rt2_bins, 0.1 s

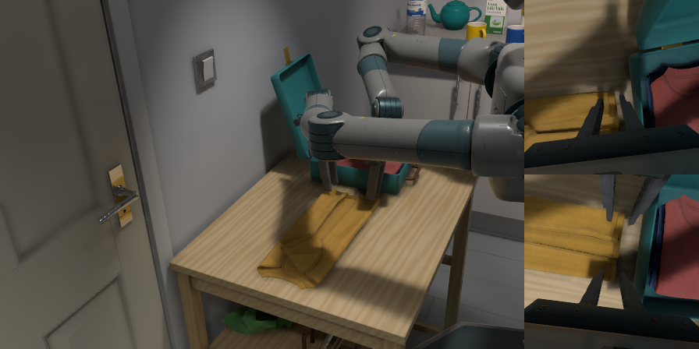R 408 -163 39, 12 -3 -99, -26 -97 0, 36. L 537 -199 39, -12 3 -99, -26 -97 0, 37. Base. Camera 311 1248 858, 26 -85 -47, -96 -25 -7

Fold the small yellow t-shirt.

0 129 128 125 128 128 128 184 128 128 125 128 128 128 181 128 128 128
